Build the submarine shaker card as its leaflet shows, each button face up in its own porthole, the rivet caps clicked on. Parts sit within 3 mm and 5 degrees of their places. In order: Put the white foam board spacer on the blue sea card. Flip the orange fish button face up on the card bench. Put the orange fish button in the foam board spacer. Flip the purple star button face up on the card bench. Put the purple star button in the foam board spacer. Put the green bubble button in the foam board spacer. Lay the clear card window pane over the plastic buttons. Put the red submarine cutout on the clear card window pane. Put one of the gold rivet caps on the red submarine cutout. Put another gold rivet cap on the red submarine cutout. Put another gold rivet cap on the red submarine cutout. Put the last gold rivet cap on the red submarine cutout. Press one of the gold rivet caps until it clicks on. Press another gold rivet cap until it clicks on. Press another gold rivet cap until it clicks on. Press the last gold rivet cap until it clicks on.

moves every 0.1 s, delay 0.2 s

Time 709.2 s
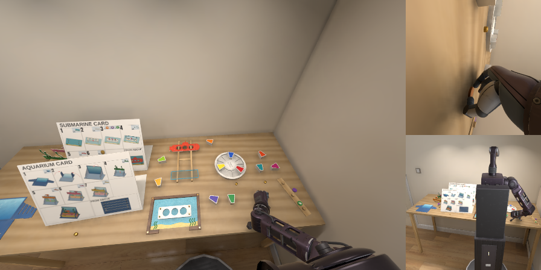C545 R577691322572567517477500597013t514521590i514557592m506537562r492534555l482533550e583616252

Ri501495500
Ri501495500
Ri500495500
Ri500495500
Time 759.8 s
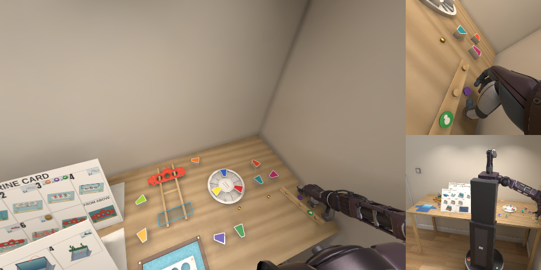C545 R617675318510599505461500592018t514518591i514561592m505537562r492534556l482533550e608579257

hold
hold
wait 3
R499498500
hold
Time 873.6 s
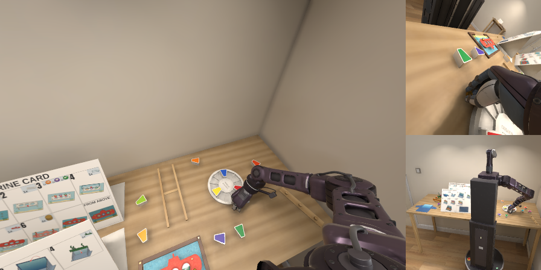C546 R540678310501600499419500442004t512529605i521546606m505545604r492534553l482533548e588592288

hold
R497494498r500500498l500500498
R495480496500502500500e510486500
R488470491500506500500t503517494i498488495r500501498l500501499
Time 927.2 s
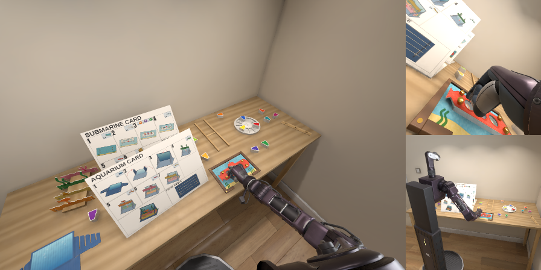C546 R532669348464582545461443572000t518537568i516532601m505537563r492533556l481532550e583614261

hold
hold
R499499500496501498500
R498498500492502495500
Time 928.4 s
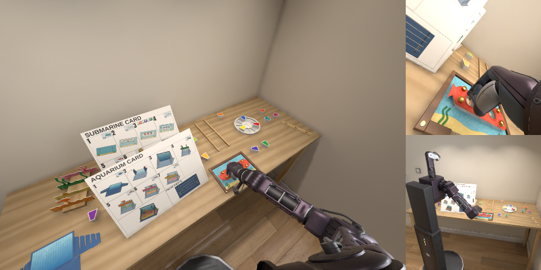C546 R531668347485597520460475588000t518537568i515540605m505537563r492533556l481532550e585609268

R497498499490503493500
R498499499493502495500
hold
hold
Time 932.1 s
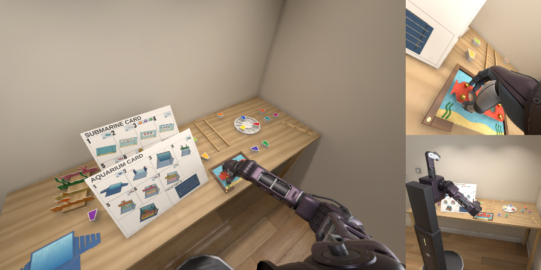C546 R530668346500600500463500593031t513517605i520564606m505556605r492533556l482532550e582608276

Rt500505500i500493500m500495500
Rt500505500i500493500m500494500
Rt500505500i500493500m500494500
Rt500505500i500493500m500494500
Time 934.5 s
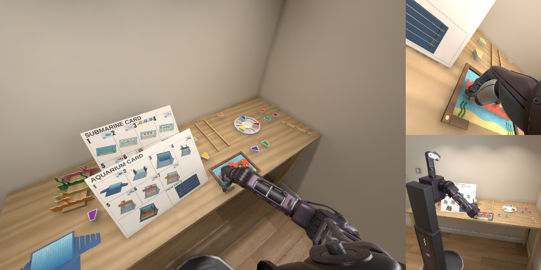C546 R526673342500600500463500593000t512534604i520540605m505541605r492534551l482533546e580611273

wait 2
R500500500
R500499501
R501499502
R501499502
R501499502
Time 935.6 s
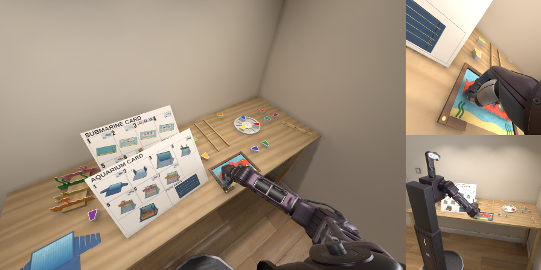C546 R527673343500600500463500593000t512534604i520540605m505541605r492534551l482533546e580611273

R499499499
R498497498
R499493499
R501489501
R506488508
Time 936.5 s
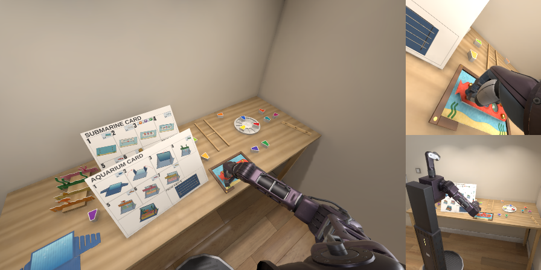C546 R529668345500600500463500593000t512534604i520540605m505541605r492534551l482533546e582609275

hold
hold
Rt502503499i501504501
Rt519512496i506525504m501511504r500498503l500500501
Rt534522487i507552498m502542506r499503528l501498511
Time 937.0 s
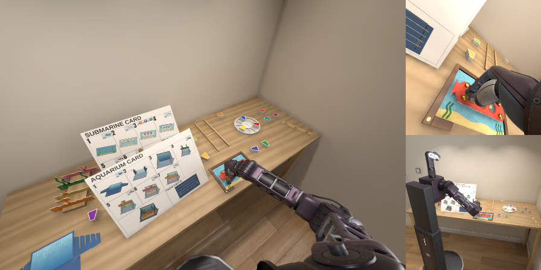C546 R530668346500600500463500593000t512534604i520540605m505541605r492534551l482533546e582608276

Rt536533475i504569481m500572492r495534549l495513535
Rt520537467i499553476m497571478r492580532l487549537
Rt505532468i498530478m496545476r494583502l482567515
Rt495520481i497512489l487553493
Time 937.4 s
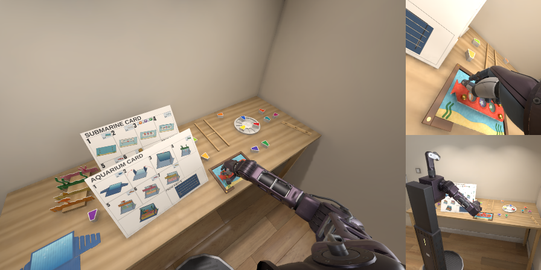C546 R530668346500600500463500593020t545554593i527590604m507583611r491537581l483532561e582608276

Rt496508493i496501499m499504495l496523488
Rt498496504i493483513m499481512r501497502
Rt496482510i491455523m500439515r502459517l502487507
Rt486471510i494435517m501417487r505424500l509451508
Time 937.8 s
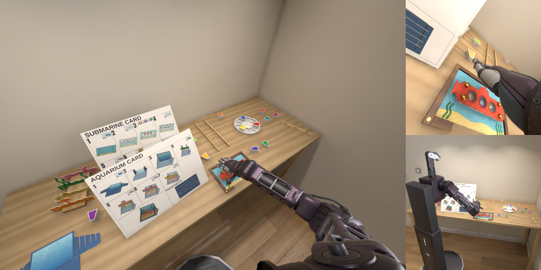C546 R530668346500600500463500593025t550585563i523618585m503627588r485619584l465598577e582608276

Rt476463502i498442506m502435463r506427468l514437483
Rt477469496i501464497m501471465r505458459l511454467
Rt483480494i501487497l508483470
Rt491490497i500496499m501498494
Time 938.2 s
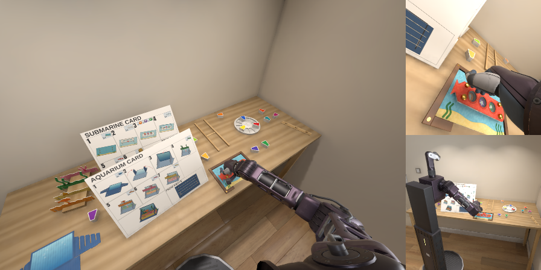C546 R530668346500600500463500593000t535559573i514555608m504543582r490544586l473549583e582608276

Rt496498498m501500495r500500495l501500495
R499500499502501501500t498498499r500500496l500500497
R499500499506501503500m500500498
R500500498510502505500i500499500
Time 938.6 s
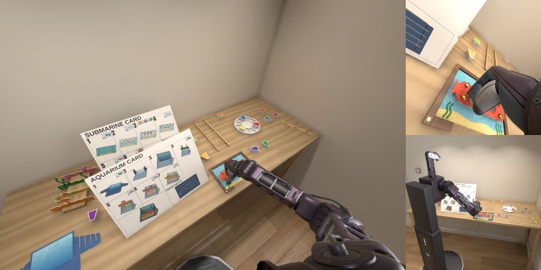C546 R530668346500600500463500593000t519538568i515542605m505536564r492533559l481533552e582608276

R501500498514503506500
R501501497516503508500
R500501497516503508500
R500501497516503508500
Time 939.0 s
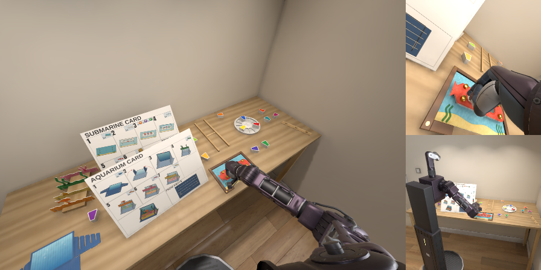C546 R530668347494599513466486593000t518537568i515540605m505537562r492533556l481533551e583611269

R500501498517503508500
R501502497516503508500
R501502497515504508500
R501503498512503506500
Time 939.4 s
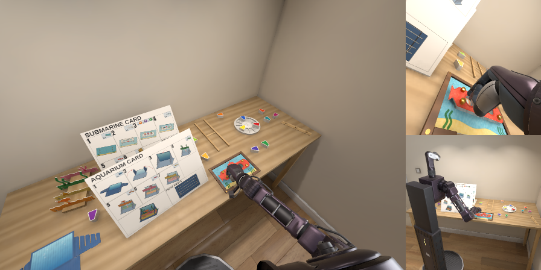C546 R530668347483592536473461588000t518537568i515540605m505537562r492533556l481533551e578618256

R500506499508502504500
R500505500505501502500
R500503500
R499501500
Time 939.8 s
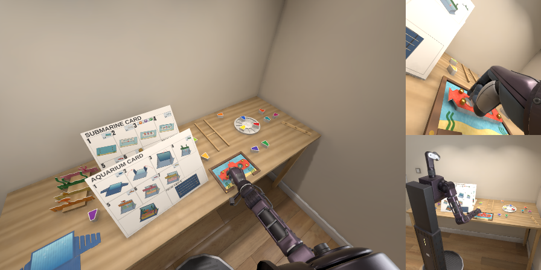C545 R531669346477583551481444581000t518537568i515540605m505537562r492533556l481533551e569624247

hold
hold
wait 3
R499501499
R500503499
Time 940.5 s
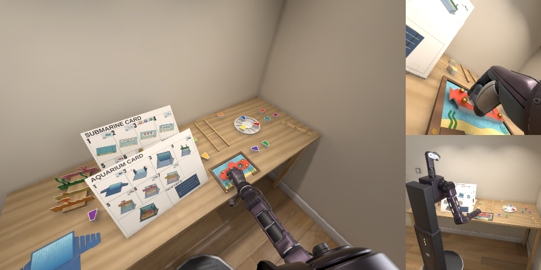C545 R531670346477581553481443580000t518537568i515540605m505537562r492533556l481533551e567625246

R500504499
R499504500
R499504499
R499504499
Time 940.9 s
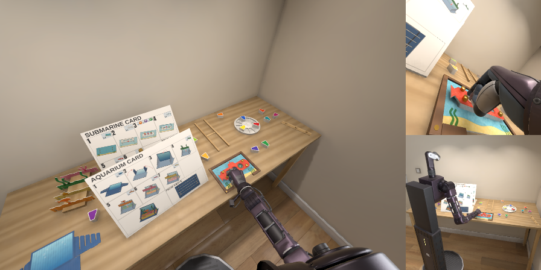C545 R531671346477582553481443580000t518537568i515540605m505537562r492533556l481533551e567625246

R499505498
R499505498
R500506498
R500507498i500498499
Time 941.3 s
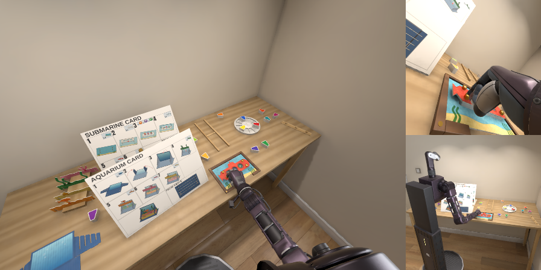C545 R531673346477581553482442580000t518537568i514542605m505537562r492533556l481533551e565626246

R500507499
Ri501495498
Ri501491497
Ri501493498
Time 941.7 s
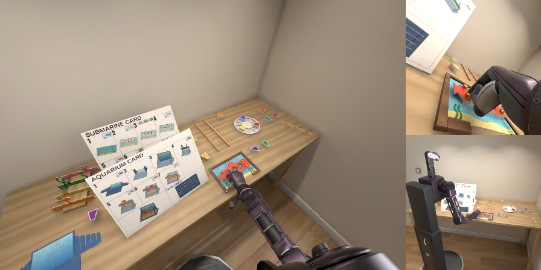C545 R531673345476581554481442579000t518537568i514545606m505537562r492533556l481533551e565626246

Ri501492498
hold
R500507500i501492497
R500509499
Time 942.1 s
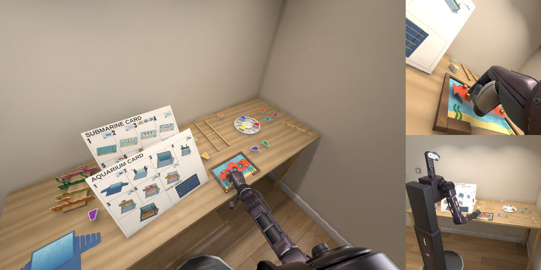C545 R531673346476581554482442579000t518537568i514544606m505537562r492533556l481533551e565626246

R500511498i501492497
R500512497
R500514497i501492497
R501515497
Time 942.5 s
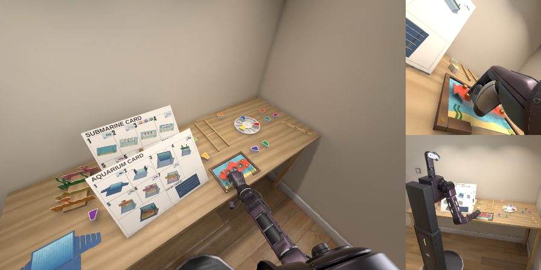C545 R532673346476580555482441579000t518537568i514542605m505537562r492533556l481533551e565626246

R501515496i502491497
R501515497i502489496
hold
hold
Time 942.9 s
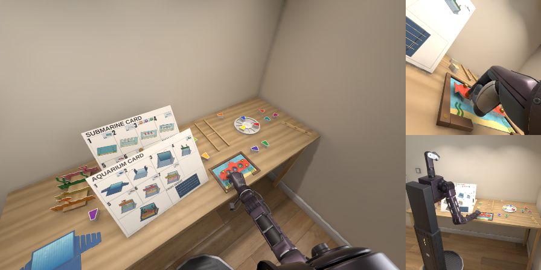C545 R532674345476580555482441578000t518537568i514546606m505537562r492533556l481533551e564627246

R499507503i502485495
R498500506
R499494506i503484494
R498490505
R493491509i502491496
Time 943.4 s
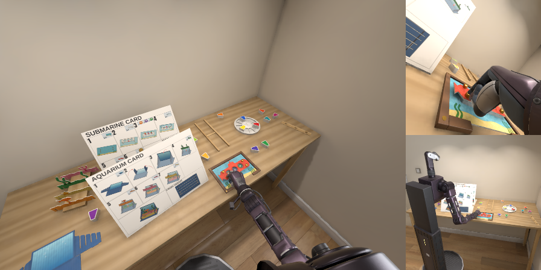C545 R532673346476581554482442579000t518537568i514541605m505537562r492533556l481533551e565626246

R488494516i500498499
R488498518i499503501
R490500515i500503501
R494500508i500503501
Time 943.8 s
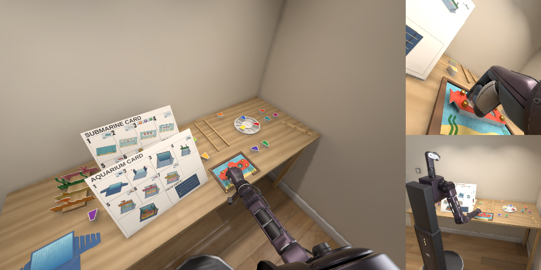C545 R529670349477581553481443580000t518536568i515534602m505537562r492533556l481533551e565626249

hold
hold
hold
hold
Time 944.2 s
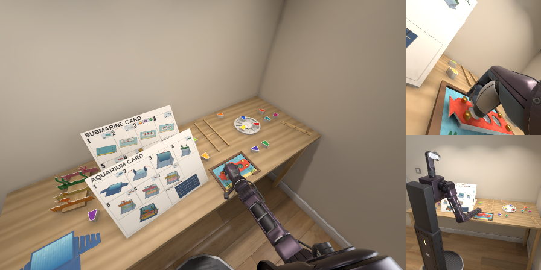C546 R527670353477582553481443580000t518536568i515537603m505537562r492533556l481533551e563626253

R499502502
R499504502
R499503502
hold
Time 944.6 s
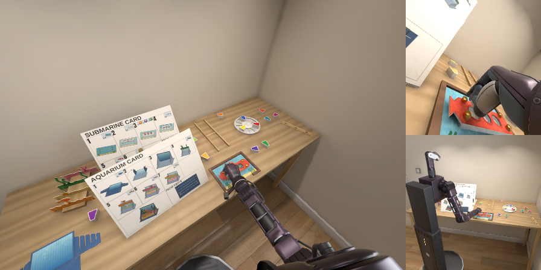C546 R527671354477581553481443580000t518536568i515537603m505537562r492533556l481533551e563626253

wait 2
R499501500
R499503500
R499505499
R500506497
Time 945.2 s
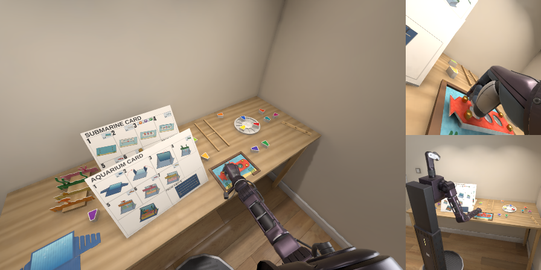C546 R527671354477581553481443580000t518536568i515537603m505537562r492533556l481533551e563626254

R500507496i499502501
R500508497i499502501
R500508498i499502501
hold
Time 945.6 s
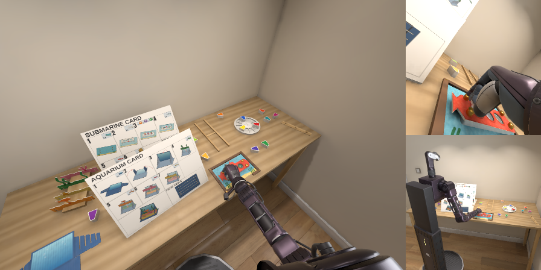C545 R527673353477581554481442579000t518537568i515539604m505537562r492533556l481533551e562627254

hold
Ri500498499
Ri500497499
hold
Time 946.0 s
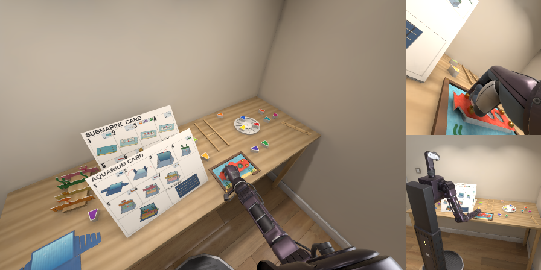C545 R527673353476581554482442579000t518537567i514543605m505537562r492533556l481533551e561627254

Ri500497499
R500509500
R500512498
R500514498
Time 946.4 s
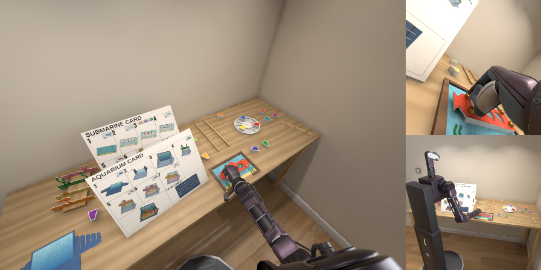C545 R527673353476581554482442579000t518537567i514542605m505537562r492533556l481533551e561627254

R500516498i501495498
Ri501492498
R500515500i501491497
hold
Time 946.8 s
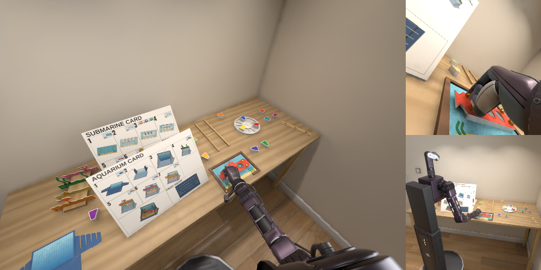C545 R527674353476580555482441578000t518537567i514546606m505537562r492533556l481533551e561627254

Ri502488496
Ri502486495
hold
R500513502i503485495
R500507503i503484494
R500499504i503483494
